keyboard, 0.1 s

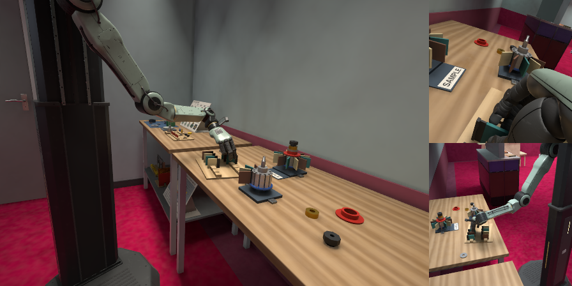R 103 319 1014, 37 93 -4, 27 -14 -95, 14, tips 19 40 148, 31 73 150, 8 73 150, -13 49 80. Base. Camera 372, 1 24 97, 100 -6 0

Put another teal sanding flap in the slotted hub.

-
